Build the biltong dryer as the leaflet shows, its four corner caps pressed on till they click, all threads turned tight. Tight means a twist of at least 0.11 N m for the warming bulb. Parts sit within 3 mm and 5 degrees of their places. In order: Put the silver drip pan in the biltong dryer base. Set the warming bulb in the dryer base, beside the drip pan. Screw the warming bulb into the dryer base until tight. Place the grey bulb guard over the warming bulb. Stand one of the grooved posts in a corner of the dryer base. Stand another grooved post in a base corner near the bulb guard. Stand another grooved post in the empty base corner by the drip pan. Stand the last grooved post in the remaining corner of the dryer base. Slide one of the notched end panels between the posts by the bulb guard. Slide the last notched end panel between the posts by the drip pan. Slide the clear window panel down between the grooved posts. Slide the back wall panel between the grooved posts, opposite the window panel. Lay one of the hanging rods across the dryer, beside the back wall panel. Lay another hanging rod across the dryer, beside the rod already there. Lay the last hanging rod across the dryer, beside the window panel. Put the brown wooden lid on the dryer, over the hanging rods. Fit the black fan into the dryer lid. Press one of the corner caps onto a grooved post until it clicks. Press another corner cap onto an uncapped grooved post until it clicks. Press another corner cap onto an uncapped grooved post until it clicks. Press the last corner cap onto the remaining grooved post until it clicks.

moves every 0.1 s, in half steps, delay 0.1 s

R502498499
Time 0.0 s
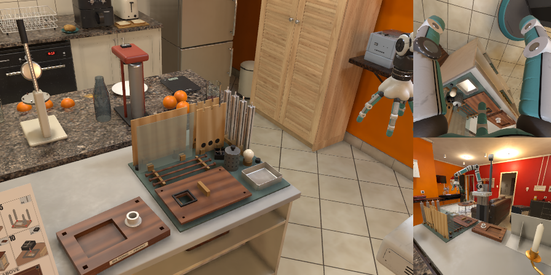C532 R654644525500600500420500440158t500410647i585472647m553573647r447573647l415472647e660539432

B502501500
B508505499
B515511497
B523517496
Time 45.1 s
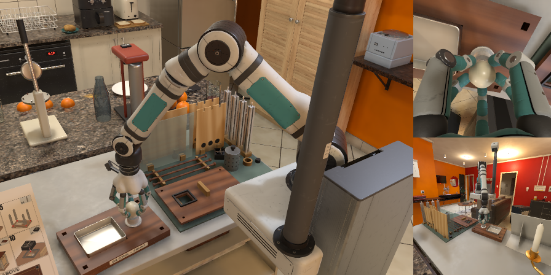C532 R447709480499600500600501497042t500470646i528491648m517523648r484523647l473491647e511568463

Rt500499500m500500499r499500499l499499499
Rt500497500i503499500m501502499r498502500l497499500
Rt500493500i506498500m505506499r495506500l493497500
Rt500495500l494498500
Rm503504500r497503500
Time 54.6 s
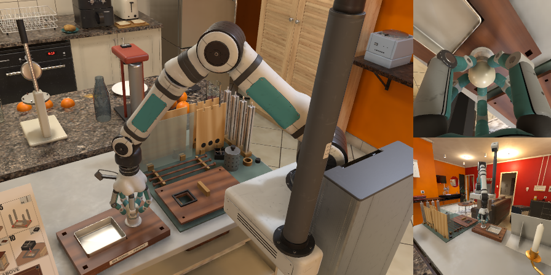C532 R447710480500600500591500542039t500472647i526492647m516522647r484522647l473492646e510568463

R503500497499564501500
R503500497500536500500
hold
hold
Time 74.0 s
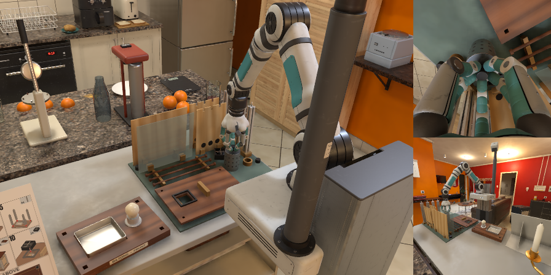C532 R534705568500600500440500580018t500484647i516494646m510514647r490514647l484494646e555564506

Rt500499499i500501500m500500499r500500499l502501500
Rt500508496i492503496m494492495r506492495l508503496
Rt500514493i484505490m489485489r511486489l516505490
Rt500518491i478507485m485480485r514481485l521507485
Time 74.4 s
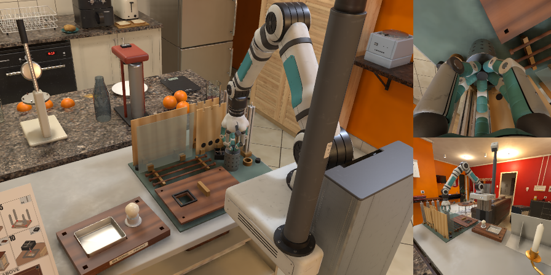C532 R534705568500600500440500580016t500485646i515495647m509513647r491513647l485495647e555564506

Rr514481485
hold
Ri480506487
Rm487480485
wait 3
R501474499
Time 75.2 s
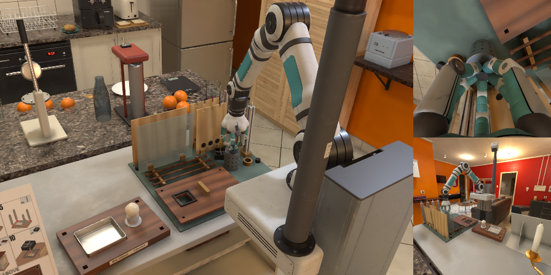C532 R534705568500600500440500580014t500486646i514496646m509512646r491512646l486495646e555564506

R500450497
R493442490
R483448480
R465456465t500516490l519507487
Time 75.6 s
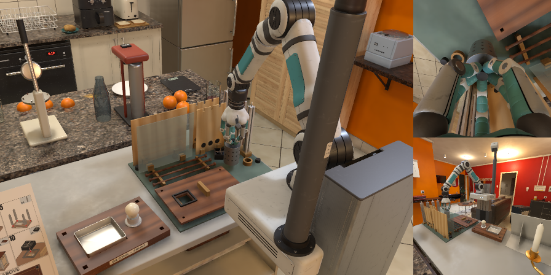C532 R533695567500600501440500580014t500486646i514496646m509512646r491512646l486495646e556559501

R449462449
R438466435
R431468428
R429472424
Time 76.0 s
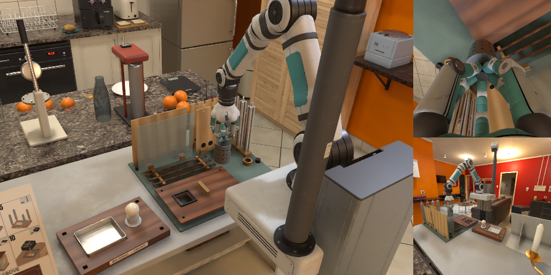C532 R521688556501600501440500580014t500486646i514496646m509513647r491512646l486496646e554553492

R429476424
R429478424
R429478424
R429480424
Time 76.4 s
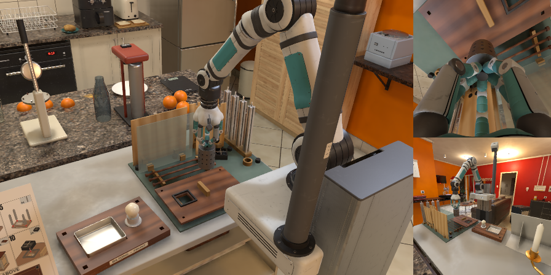C532 R505683539501600501440500580014t500486646i514496646m509513647r491512646l486496646e549549482

R429482424
R431484422
R431484422
R428484422
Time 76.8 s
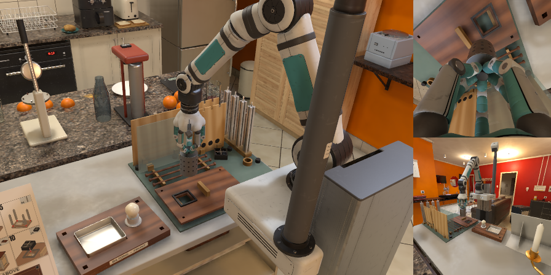C532 R489679522501600501440500580014t500486646i514496646m509513647r491512646l486496646e545547474

R428484422
R429486424
R429486424
R431486422
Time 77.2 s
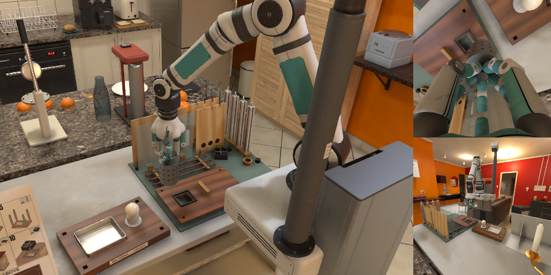C532 R473676506501600501440500580014t500486646i514496646m509513647r491512646l486496646e540547467

R429486421
R429490424t500517490i481507488m486480485l518507488
R432492426
R444496438
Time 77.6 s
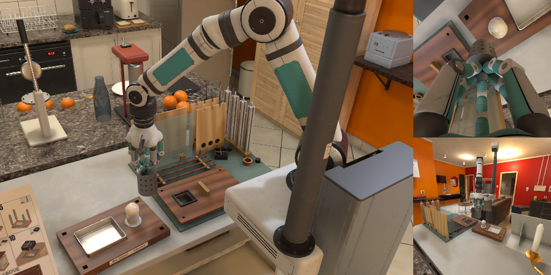C532 R457674489501600501440500580014t500486646i514496646m509513647r491512646l486496646e534549462

R456502453
R475510472
R487516484
R497512494
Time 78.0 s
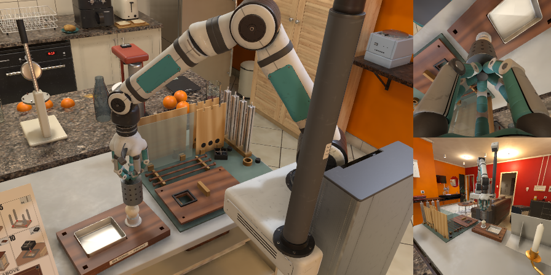C532 R448676480501600501440500580014t500486646i514496646m509513647r491512646l486496646e528552459

hold
hold
hold
R501512499
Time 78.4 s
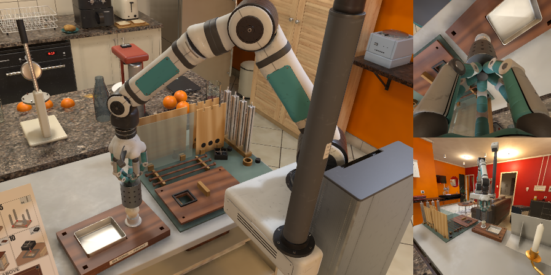C532 R447677480501600501440500580014t500486646i514496646m509513647r491512646l486496646e526553459

R503530500499500501500
R503546500
R503558500
R504562499
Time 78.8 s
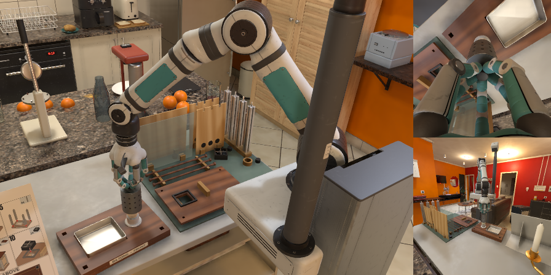C532 R447685480500600500440500580014t500486646i514496646m509513647r491512646l486496646e523556460

R504560499
R504544499
R503528500
R503516500
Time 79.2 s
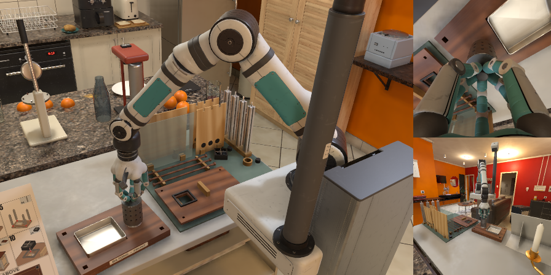C532 R447697480500600500440500580014t500486646i514496646m509513647r491512646l486496646e517561461

R503512500
Rt500517489i481506488m486480484r515482485l517507489
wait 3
R504500499t500513492i486505491m489485489r511486490l513505492
Rt500505498i495502498m496494497r504495497l505502498
Rt500499500i501500500m501500500r500501500l499500500
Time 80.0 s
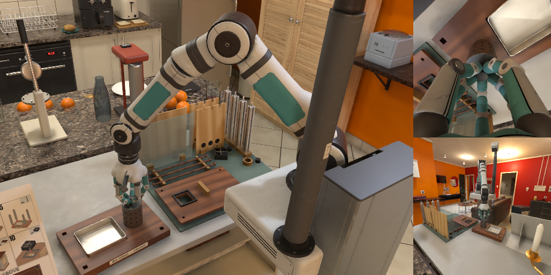C532 R447699480500600500440500580015t500485646i515496646m509513647r491513647l485496646e516562462

hold
Rt500499499m500500499r500500499
Ri501500499m500500499r500500499l499500499
Rt500497500i503499500m501502500r498502500l497499500
Rt500493500i507497500m504506500r496505500l493497500
Rt500492501m505506500r495506500
